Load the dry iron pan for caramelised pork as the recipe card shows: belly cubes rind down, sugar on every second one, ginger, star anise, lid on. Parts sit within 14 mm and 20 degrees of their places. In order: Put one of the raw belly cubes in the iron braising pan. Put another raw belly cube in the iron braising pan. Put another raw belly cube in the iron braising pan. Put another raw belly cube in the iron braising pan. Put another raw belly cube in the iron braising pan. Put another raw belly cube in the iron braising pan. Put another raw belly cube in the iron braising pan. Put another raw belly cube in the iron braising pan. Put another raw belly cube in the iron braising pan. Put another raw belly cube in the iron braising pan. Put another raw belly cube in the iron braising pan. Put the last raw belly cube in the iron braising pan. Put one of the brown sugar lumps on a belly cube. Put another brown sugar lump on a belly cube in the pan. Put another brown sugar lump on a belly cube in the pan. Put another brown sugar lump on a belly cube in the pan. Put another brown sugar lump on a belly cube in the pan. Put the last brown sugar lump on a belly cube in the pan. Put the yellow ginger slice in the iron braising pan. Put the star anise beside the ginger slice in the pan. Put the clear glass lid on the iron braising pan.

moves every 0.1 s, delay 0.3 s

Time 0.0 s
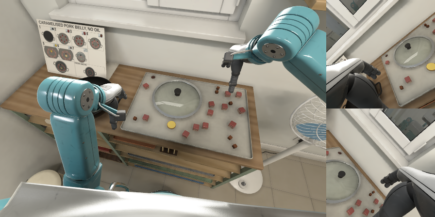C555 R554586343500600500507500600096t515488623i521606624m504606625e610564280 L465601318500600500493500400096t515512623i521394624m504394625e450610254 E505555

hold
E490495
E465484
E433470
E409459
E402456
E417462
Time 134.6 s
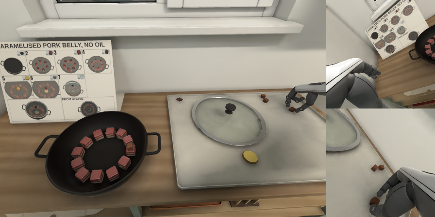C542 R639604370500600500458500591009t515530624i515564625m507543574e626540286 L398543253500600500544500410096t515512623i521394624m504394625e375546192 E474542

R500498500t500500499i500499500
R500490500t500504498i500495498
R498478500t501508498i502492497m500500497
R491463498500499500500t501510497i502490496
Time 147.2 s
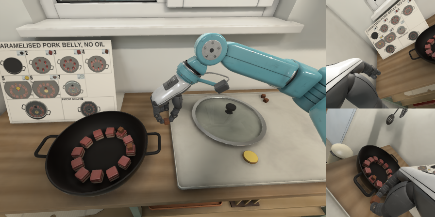C542 R500580328500600499403500477004t515532624i516558625m507544563e592549318 L399543253500600500544500410096t515512623i521394624m504394625e375545192 E474542

R439501506501490501500e434496506
R439503505500490501500e433496500
R442504505500490501500
R450505505501491501500
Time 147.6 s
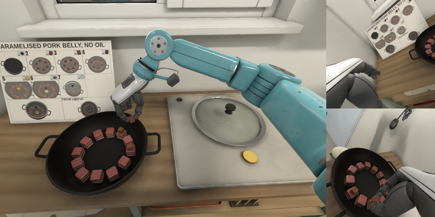C542 R473580330501600500408500462004t515532624i516558625m507544563e564549326 L398543253500600500544500410096t515512623i521394624m504394625e375545192 E474542

R459506504501493501500
R472508504501496501500
R484509503501498501500
R494506502
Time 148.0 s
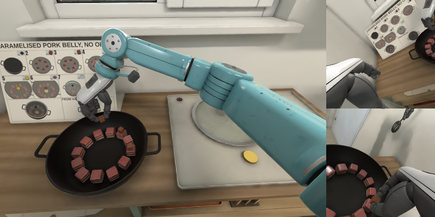C542 R450582332501600499414500449004t515532624i516558625m507544563e536547324 L399543253500600500544500410096t515512623i521394624m504394625e375545192 E474542

hold
hold
hold
hold
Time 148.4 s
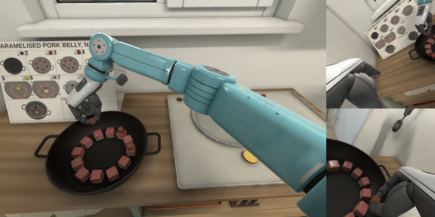C542 R444585332500600500415500447004t515532624i516558625m507544563e526547320 L399543253500600500544500410096t515512623i521394624m504394625e375545192 E474542

R500500501
hold
hold
hold
R500508500
